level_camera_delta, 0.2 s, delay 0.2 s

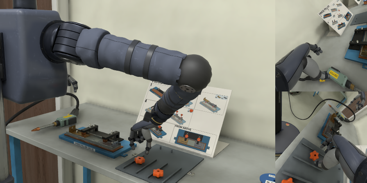R 22 472 1047, 0 100 0, -81 0 59, 29, tips 15 17 124, 15 77 125, 6 44 75, -10 40 66, -21 39 60. L -358 366 1490, 27 96 -9, -94 24 -22, 74, tips 15 -2 125, 23 -91 125, 7 -91 125, -10 -40 66, -22 -39 59. Base. Camera 535, 1 23 97, 100 -3 0

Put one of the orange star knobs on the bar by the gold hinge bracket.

R500518498500512499501t500500500i500500500m500500500l500500500 L500500500500500500501t500500500m500499500r500500499l500500500 B500500500
